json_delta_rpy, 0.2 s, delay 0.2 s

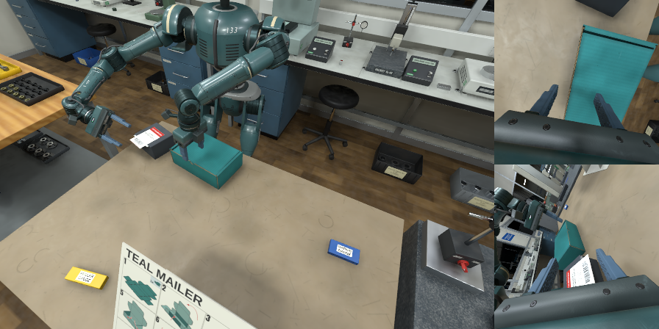R 550 -231 132, 8 94 -33, 64 -30 -70, 72. L 546 58 130, -4 -7 -100, -95 32 1, 68. Base. Camera 1072 399 719, -65 -17 -74, -29 96 3

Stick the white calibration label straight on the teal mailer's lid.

{"right": {"position": {"x": -3.7, "y": 1.9, "z": -16.4}, "rotation": {"roll": 0.2, "pitch": -0.1, "yaw": -0.5}, "grip": 0.43}}
